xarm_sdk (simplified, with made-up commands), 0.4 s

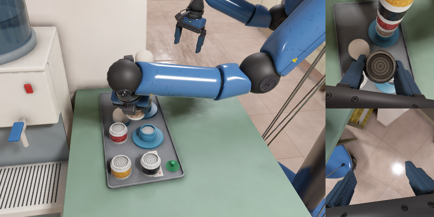R 535 -105 108, 7 5 -100, 97 -24 6, 94. L 556 359 108, 14 -54 -83, -97 -25 0, 54. Base. Camera 285 931 625, 24 -74 -63, -93 -35 6
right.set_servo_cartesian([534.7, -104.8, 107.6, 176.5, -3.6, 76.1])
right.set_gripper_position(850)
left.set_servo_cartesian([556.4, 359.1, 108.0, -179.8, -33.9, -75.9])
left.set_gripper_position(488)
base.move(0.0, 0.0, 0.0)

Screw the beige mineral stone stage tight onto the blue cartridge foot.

right.set_servo_cartesian([534.7, -105.0, 107.6, 176.5, -3.6, 76.1])
left.set_servo_cartesian([511.9, 366.2, 78.9, -179.8, -34.7, -83.8])
left.set_gripper_position(399)
base.move(-0.1, 0.0, 0.0)
